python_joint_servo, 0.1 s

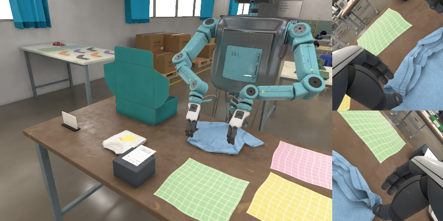R joints 55 16 -74 71 25 -56 54, 565 -57 857, 0 0 -100, 98 18 0, 31, tips 15 23 124, 21 70 125, 4 70 125. L joints 46 27 -69 92 14 -70 68, 508 120 858, 0 0 -100, -100 -5 0, 31, tips 15 -24 124, 21 -70 125, 4 -70 126. Torso joints 391. Base. Camera 1418 345 1395, -76 -50 -42, -56 83 3
right.servo_j([0.967, 0.274, -1.299, 1.241, 0.428, -0.979, 0.937])
right.gripper.move(0.031)
right.move_thumb(0.015, 0.023, 0.124)
right.move_index(0.021, 0.070, 0.125)
right.move_middle(0.004, 0.070, 0.125)
left.servo_j([0.797, 0.473, -1.209, 1.607, 0.246, -1.227, 1.193])
left.gripper.move(0.031)
left.move_thumb(0.015, -0.024, 0.124)
left.move_index(0.021, -0.070, 0.125)
left.move_middle(0.004, -0.070, 0.126)
torso.move(0.391)
base.move(0.000, 0.000, 0.000)

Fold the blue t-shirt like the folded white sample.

right.servo_j([0.941, 0.274, -1.301, 1.249, 0.360, -0.956, 0.984])
right.gripper.move(0.030)
right.move_thumb(0.015, 0.025, 0.124)
right.move_index(0.021, 0.069, 0.125)
right.move_middle(0.004, 0.069, 0.125)
left.servo_j([0.786, 0.470, -1.213, 1.594, 0.225, -1.209, 1.202])
left.gripper.move(0.030)
left.move_thumb(0.015, -0.025, 0.124)
left.move_middle(0.004, -0.069, 0.126)
